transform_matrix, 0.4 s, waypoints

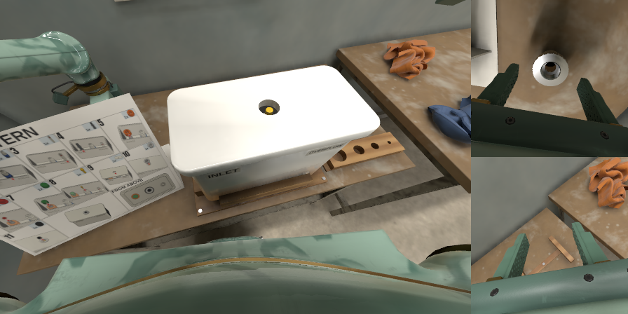R 618 -452 372, 76 -31 -57, -37 -93 1, 60. L 582 342 91, 0 0 -100, 94 34 0, 80. Base. Camera 183 -5 504, 47 -4 -88, -8 -100 0
right matrix: 0.529 -0.370 0.763 0.618 -0.203 -0.929 -0.309 -0.452 0.824 0.008 -0.567 0.372; gripper: 0.060
left matrix: -0.343 0.939 0.003 0.582 0.939 0.343 -0.001 0.342 -0.001 0.002 -1.000 0.091; gripper: 0.080
base: 0.000 0.000 0.000

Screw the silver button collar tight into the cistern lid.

left matrix: -0.343 0.939 0.003 0.586 0.939 0.343 0.000 0.339 -0.001 0.002 -1.000 0.054
